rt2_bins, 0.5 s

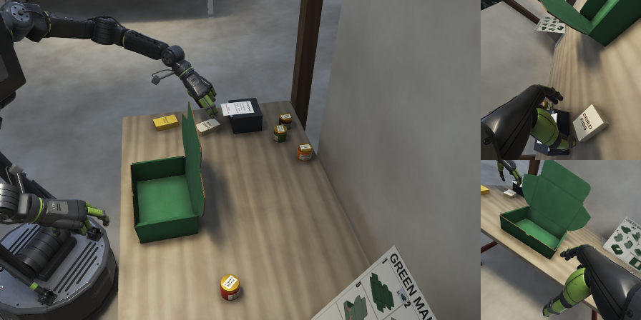R 524 -233 149, -4 19 -98, 80 60 8, 96, tips 15 -12 123, 24 105 125, 7 107 125, -10 40 66, -21 39 60. L 595 416 96, 33 18 -93, -78 60 -17, 78, tips 15 -1 124, 24 -93 126, 6 -93 125, -10 -40 66, -21 -39 59. Base. Camera 1123 -752 989, -24 71 -67, 94 33 1

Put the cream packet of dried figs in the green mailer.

0 128 128 128 128 128 128 0 128 128 128 128 128 128 128 128 128 128 128 128 128 128 128 129 128 84 128 128 135 49 128 128 128 128 128 128 128 128 128 128 128 128 128 128 128 128 128 128
